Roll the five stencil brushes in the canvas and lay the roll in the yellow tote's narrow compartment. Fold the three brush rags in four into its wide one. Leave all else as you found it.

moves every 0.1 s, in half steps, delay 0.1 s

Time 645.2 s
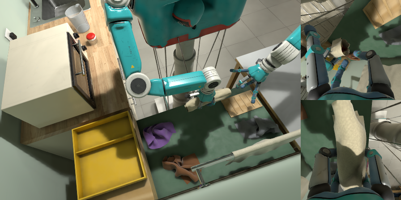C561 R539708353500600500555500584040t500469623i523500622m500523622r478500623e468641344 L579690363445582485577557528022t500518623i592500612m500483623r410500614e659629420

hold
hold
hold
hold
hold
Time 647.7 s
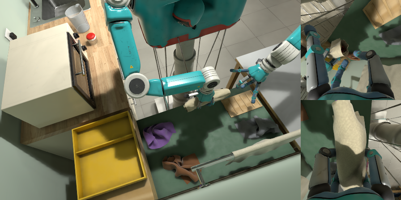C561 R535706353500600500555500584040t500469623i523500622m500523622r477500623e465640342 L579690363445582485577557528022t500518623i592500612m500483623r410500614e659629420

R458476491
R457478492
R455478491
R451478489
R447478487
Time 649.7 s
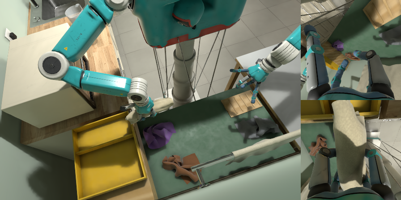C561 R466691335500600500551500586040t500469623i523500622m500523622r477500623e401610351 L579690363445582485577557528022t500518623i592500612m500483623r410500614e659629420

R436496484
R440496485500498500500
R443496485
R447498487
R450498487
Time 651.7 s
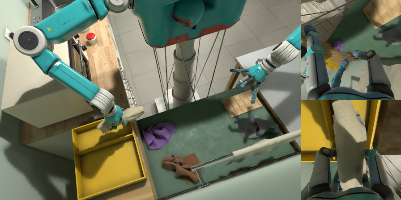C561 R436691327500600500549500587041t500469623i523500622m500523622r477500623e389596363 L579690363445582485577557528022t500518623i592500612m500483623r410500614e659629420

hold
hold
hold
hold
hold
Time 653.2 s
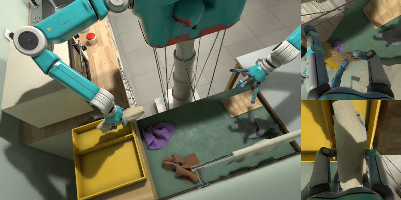C561 R436691327500600500549500587041t500469623i523500622m500523622r477500623e389596363 L579690363445582485577557528022t500518623i592500612m500483623r410500614e659629420

hold
hold
hold
hold
hold
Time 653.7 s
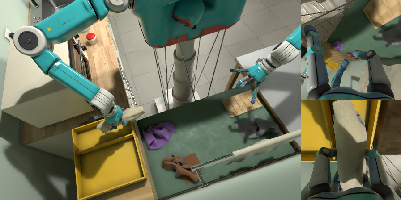C561 R436691327500600500549500587041t500469623i523500622m500523622r477500623e389596363 L579690363445582485577557528022t500518623i592500612m500483623r410500614e659629420

hold
hold
hold
hold
hold
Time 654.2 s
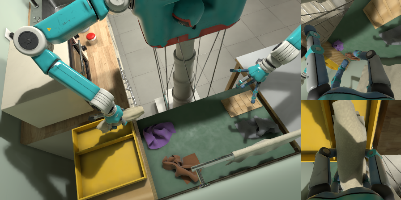C561 R436691327500600500549500587041t500469623i523500622m500523622r477500623e389596363 L579690363445582485577557528022t500518623i592500612m500483623r410500614e659629420

hold
hold
hold
hold
hold
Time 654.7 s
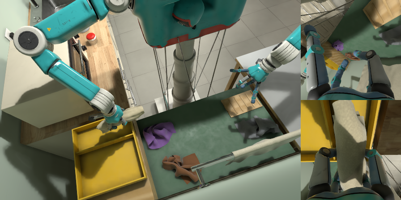C561 R436691327500600500549500587041t500469623i523500622m500523622r477500623e389596363 L579690363445582485577557528022t500518623i592500612m500483623r410500614e659629420

hold
hold
hold
hold
hold
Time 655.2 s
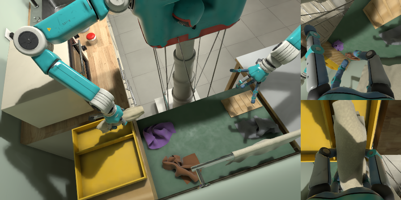C561 R436691327500600500549500587041t500469623i523500622m500523622r477500623e389596363 L579690363445582485577557528022t500518623i592500612m500483623r410500614e659629420

hold
hold
hold
hold
hold
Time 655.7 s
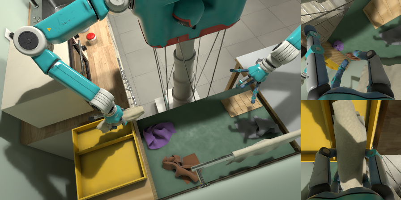C561 R436691327500600500549500587041t500469623i523500622m500523622r477500623e389596363 L579690363445582485577557528022t500518623i592500612m500483623r410500614e659629420

hold
hold
hold
hold
hold
hold
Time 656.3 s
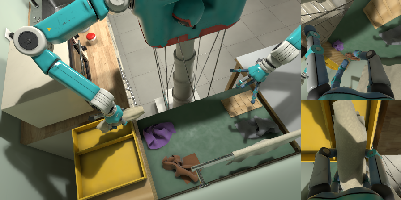C561 R436691327500600500549500587041t500469623i523500622m500523622r477500623e389596363 L579690363445582485577557528022t500518623i592500612m500483623r410500614e659629420

hold
hold
hold
hold
hold
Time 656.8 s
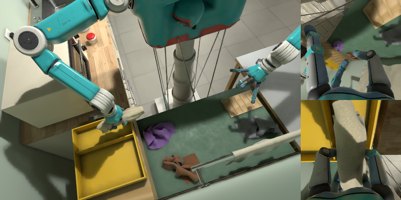C561 R436691327500600500549500587041t500469623i523500622m500523622r477500623e389596363 L579690363445582485577557528022t500518623i592500612m500483623r410500614e659629420

hold
hold
hold
hold
hold
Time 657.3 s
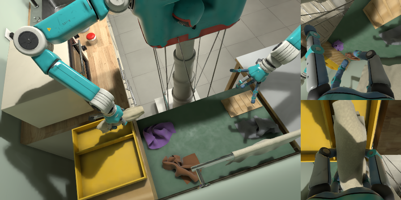C561 R436691327500600500549500587041t500469623i523500622m500523622r477500623e389596363 L579690363445582485577557528022t500518623i592500612m500483623r410500614e659629420

hold
hold
hold
hold
hold
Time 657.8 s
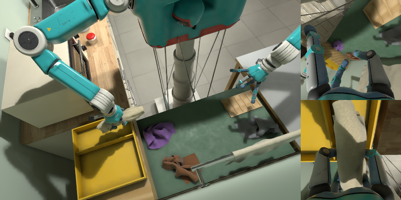C561 R436691327500600500549500587041t500469623i523500622m500523622r477500623e389596363 L579690363445582485577557528022t500518623i592500612m500483623r410500614e659629420

hold
hold
hold
hold
hold
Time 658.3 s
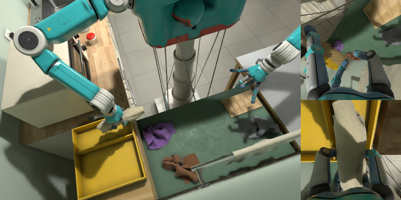C561 R436691327500600500549500587041t500469623i523500622m500523622r477500623e389596363 L579690363445582485577557528022t500518623i592500612m500483623r410500614e659629420

hold
hold
hold
hold
hold
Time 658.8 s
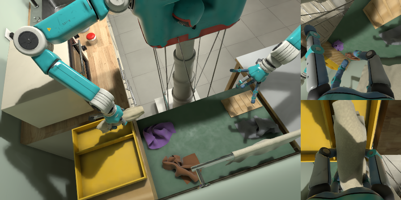C561 R436691327500600500549500587041t500469623i523500622m500523622r477500623e389596363 L579690363445582485577557528022t500518623i592500612m500483623r410500614e659629420

hold
hold
hold
hold
hold
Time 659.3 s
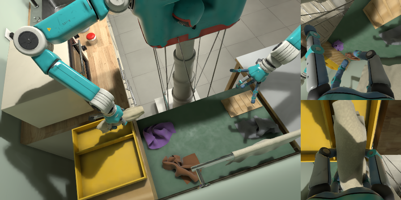C561 R436691327500600500549500587041t500469623i523500622m500523622r477500623e389596363 L579690363445582485577557528022t500518623i592500612m500483623r410500614e659629420

hold
R478498495
R457498489
R449498486499498498500
R450498485
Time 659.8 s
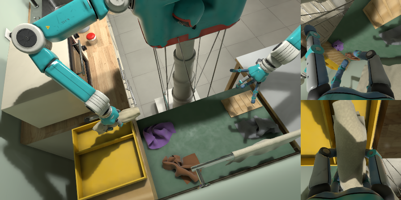C561 R427691324500600500548500588041t500469623i523500622m500523622r477500623e388594366 L579690363445582485577557528022t500518623i592500612m500483623r410500614e659629420

R453498485
R454498484
R456500485
R457502487501498502500
R461504488
